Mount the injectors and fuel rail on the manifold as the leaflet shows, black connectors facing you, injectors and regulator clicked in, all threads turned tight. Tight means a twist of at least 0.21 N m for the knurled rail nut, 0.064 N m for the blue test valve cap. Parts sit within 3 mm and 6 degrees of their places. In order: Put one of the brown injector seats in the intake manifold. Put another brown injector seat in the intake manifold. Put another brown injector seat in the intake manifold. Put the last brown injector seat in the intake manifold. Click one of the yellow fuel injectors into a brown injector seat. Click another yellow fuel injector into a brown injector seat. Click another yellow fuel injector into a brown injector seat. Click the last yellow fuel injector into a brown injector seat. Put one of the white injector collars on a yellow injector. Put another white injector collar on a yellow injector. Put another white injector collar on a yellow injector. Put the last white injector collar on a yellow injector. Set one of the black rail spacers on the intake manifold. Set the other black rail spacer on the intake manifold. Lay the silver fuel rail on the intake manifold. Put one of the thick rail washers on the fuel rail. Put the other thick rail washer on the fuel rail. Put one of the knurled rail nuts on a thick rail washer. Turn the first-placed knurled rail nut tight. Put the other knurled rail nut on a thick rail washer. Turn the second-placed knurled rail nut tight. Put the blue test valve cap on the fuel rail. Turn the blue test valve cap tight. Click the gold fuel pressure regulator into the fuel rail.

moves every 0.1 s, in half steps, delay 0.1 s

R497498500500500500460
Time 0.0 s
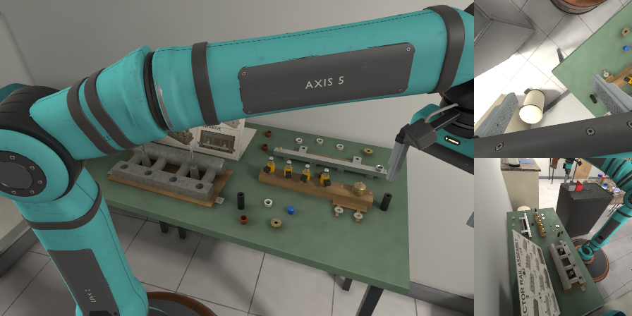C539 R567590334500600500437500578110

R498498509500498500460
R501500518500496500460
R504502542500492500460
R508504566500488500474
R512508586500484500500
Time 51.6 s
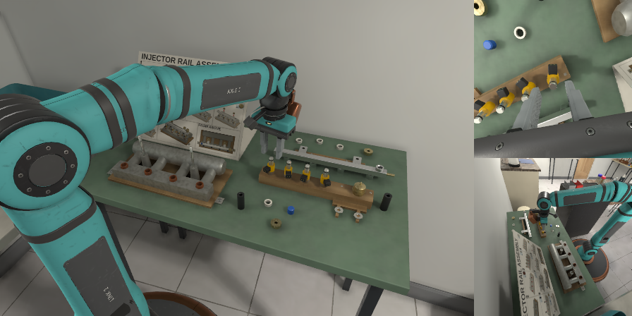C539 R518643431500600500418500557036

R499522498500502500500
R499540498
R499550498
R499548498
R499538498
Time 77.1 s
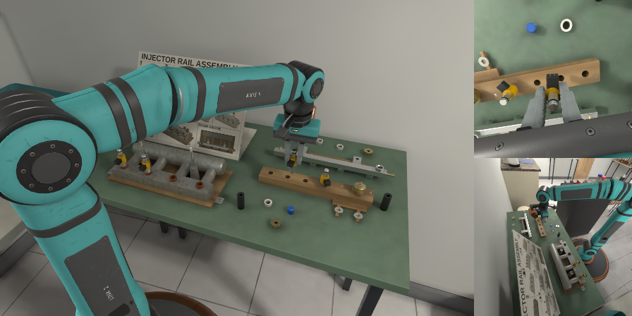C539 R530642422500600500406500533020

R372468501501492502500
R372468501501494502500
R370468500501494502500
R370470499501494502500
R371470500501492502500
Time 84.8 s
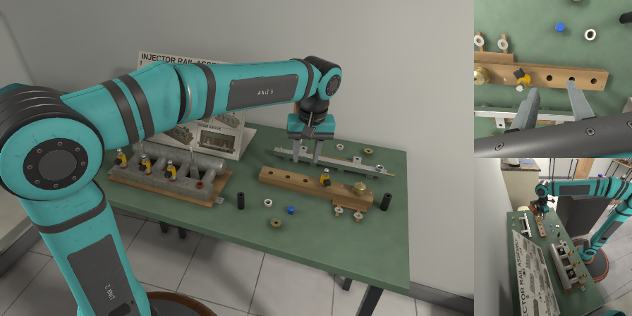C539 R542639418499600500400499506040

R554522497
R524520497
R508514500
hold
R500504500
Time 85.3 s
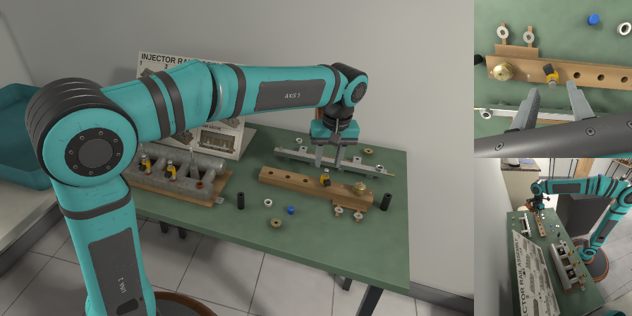C539 R554643417500600500400500504040

hold
hold
hold
R498510500500502500500
R498522500500504500500
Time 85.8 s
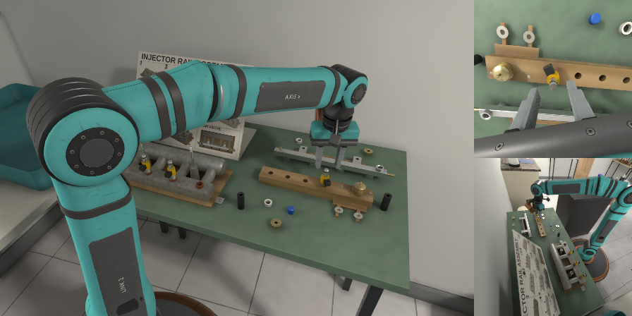C539 R555643417500600500400500504040

R498540500
R498550500
R498548498
R498540498
R498524498
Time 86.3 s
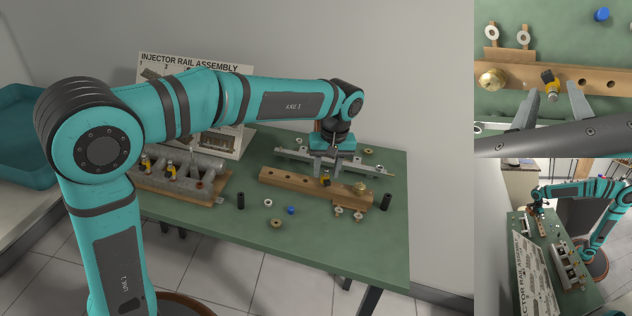C539 R555653417500600500400500506040

R498514500
hold
hold
R500498498
R500498498500502500460
hold
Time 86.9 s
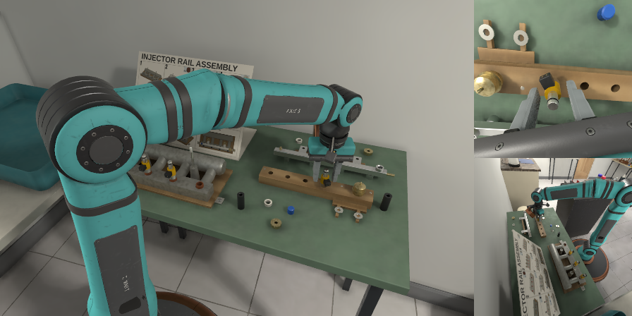C539 R555656418500600500400500506040

hold
hold
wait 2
R498486500
R498472500
R496454498
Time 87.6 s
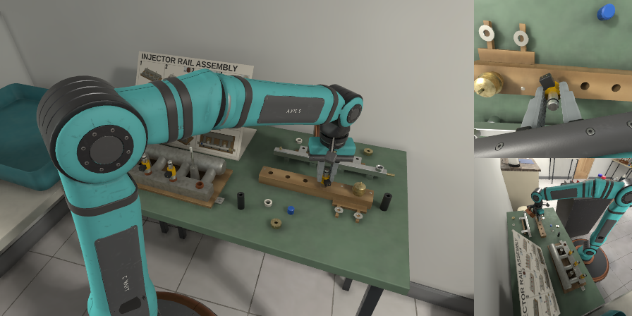C539 R555655417500600500400500507020

R490444499
R470446498500504500500
R442458498500510500500
R410470497500514500500
R387478496500518500500
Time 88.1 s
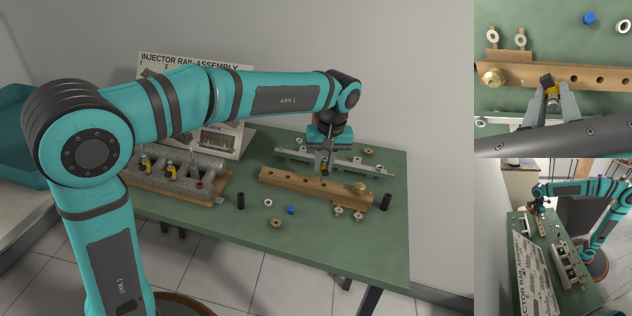C539 R550646417500600500400500509020

R375480497500520500500
R370482496500522500500
R369482495500522500500
R368482495500522502500
R369482495500520502500
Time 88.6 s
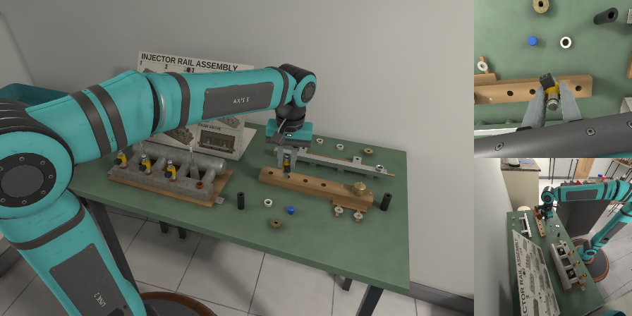C539 R524642417501600500403501524020

R370482495501520502500
R368486496501522502500
R367488496501522502500
R367492496501522502500
R369494495501522502500
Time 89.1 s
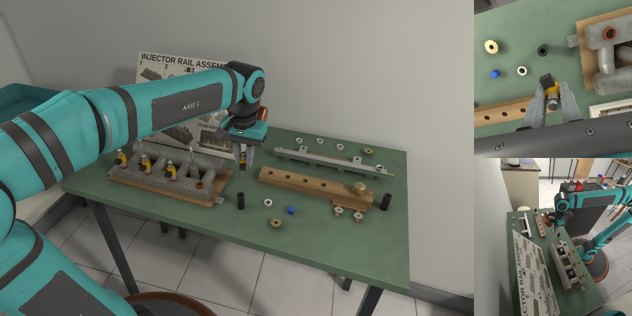C539 R495639416500600500408501540020

R375498497501520502500
R385502496501518502500
R416510496501514502500
R448516498
R476518499
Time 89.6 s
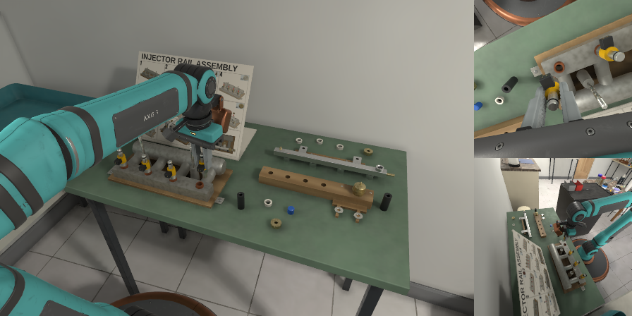C539 R470639415501600500415501552020

R491512501
R497506499
hold
R499500498
hold
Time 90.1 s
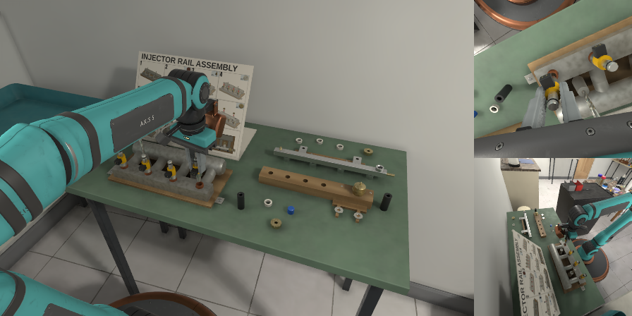C539 R467642415500600500416500554020

hold
R497506499
R497512499
R497516499
R499514498
R499516498
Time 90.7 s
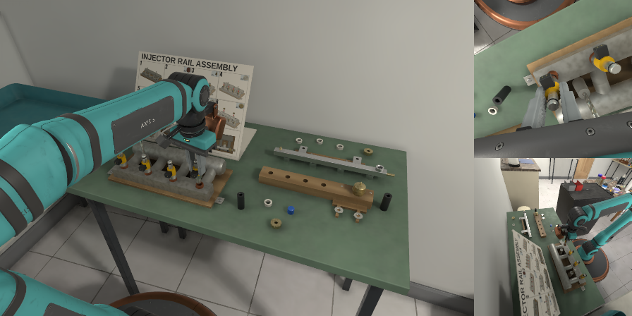C539 R467644415500600500416500554020

R499520498
R499524498
R499526498
R499522498
R499518498
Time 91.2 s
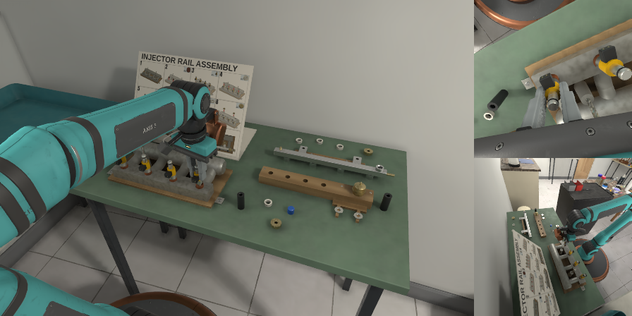C539 R467649415500600500416500554020

R497514499
R497518499
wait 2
R499512498
R499510498
R497506499
R497502499
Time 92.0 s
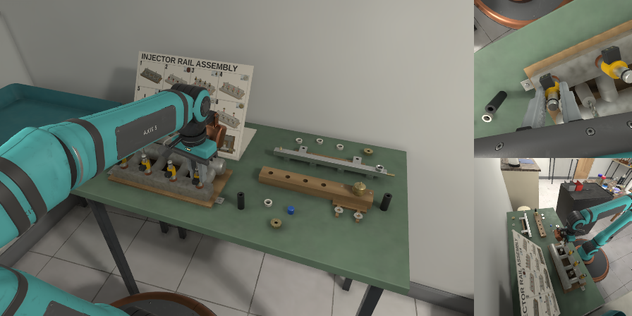C539 R467650415500600500416500554020

hold
hold
R497498499
R497494499
R497492499
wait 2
R497492499500500500515
hold
R499494498
hold
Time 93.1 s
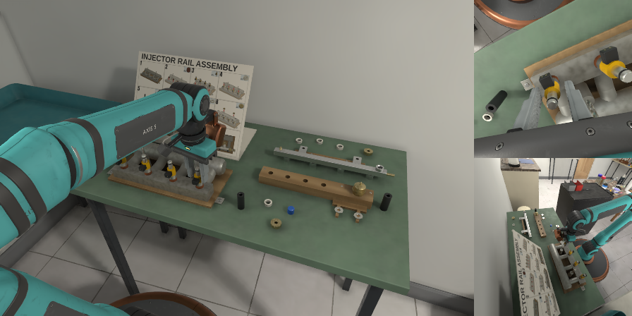C539 R467649415500600500416500554035

hold
hold
R499488498
R497474499
R497456499
R499444498500500500504
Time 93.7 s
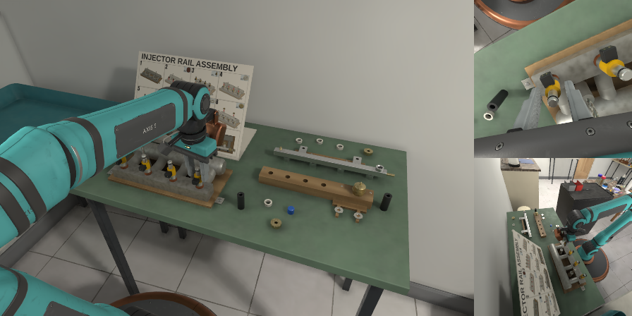C539 R467648415500600500416500554035

R506440498
R518442495500498500500
R546460490498494501500
R573482485500490500500
R596510481500488500500
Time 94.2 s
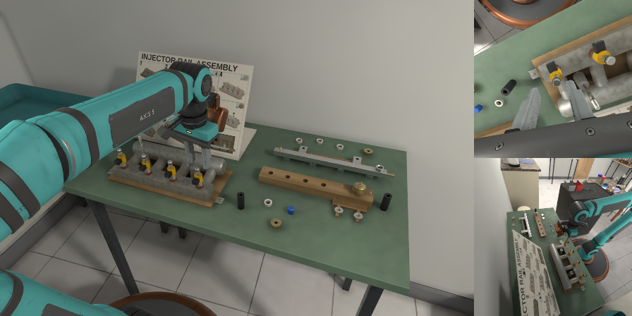C539 R470636415500600500415500552039

R606532479499488498500
R612548478499488498500
R611556478499488498500
R610560477499486498500
R607562478499486498500
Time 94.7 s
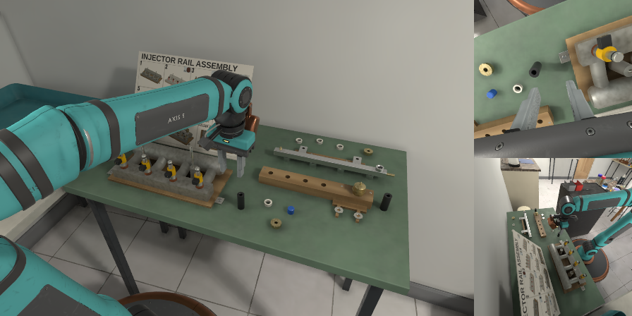C539 R493643411499600500411499545039

R599562480501488497500
R584560482501490497500
R555552487
R531540492499496498500
R511526496
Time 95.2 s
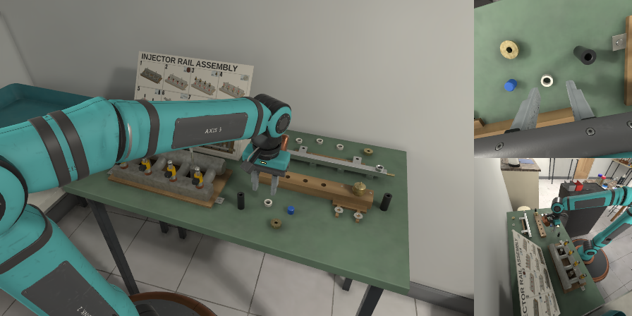C539 R513656407499600500407499537039

R504514499
R499506498
hold
hold
hold
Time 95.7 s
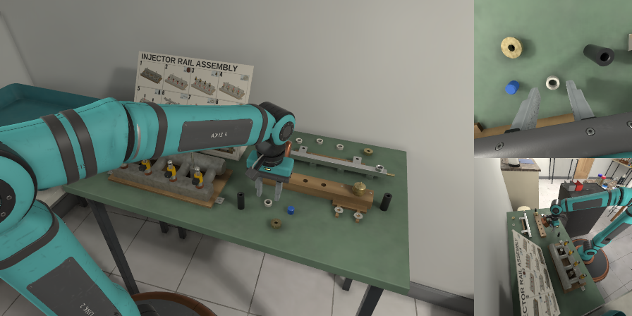C539 R514660407500600500407500536039

R499510498
R499522498
R499532498
R500530500
R499524498
